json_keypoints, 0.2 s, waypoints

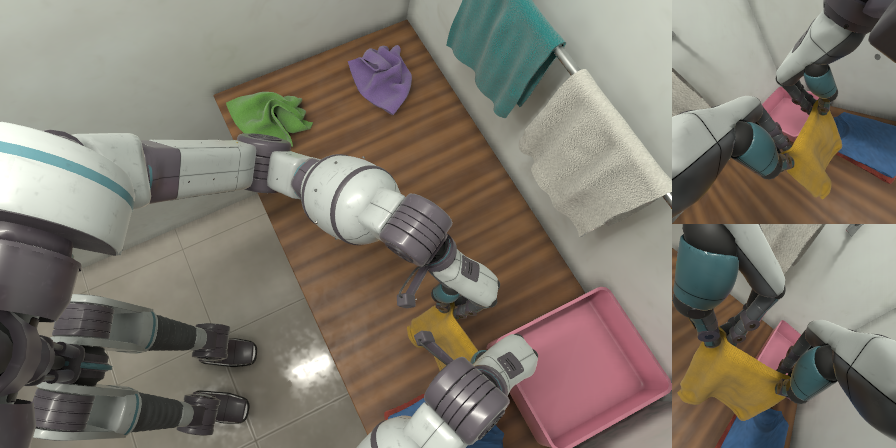R 702 61 258, 6 -10 -99, 85 53 0, 4, tips 20 40 154, 30 64 155, 5 65 155. L 637 164 263, -2 -17 -98, -100 8 1, 1, tips 23 -42 154, 31 -64 155, 6 -63 155. Base. Camera 433 -1 1148, -3 33 -94, 100 9 0
{"right": {"points": [695.3, 72.9, 377.1, 692.2, 55.0, 257.9, 712.5, 67.7, 257.8], "thumb": [19.9, 40.0, 153.9], "index": [29.5, 63.9, 155.1], "middle": [5.3, 64.8, 155.3]}, "left": {"points": [640.0, 184.9, 381.5, 626.6, 164.7, 263.5, 647.6, 163.1, 263.3], "thumb": [23.1, -41.8, 153.6], "index": [30.6, -64.0, 155.4], "middle": [6.1, -62.5, 154.8]}, "base": [0.0, 0.0, 0.000]}

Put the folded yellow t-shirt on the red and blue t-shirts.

{"right": {"points": [717.6, 44.8, 376.8, 717.2, 26.8, 257.8, 734.3, 37.2, 257.8], "thumb": [25.0, 76.8, 139.5], "index": [28.3, 40.6, 144.1], "middle": [6.6, 52.5, 148.7]}, "left": {"points": [661.6, 156.4, 381.9, 649.5, 136.4, 263.7, 669.4, 134.6, 263.7], "thumb": [25.6, -76.5, 139.5], "index": [28.8, -39.8, 144.2], "middle": [6.9, -50.6, 148.5]}, "base": [-0.1, -0.1, 0.000]}
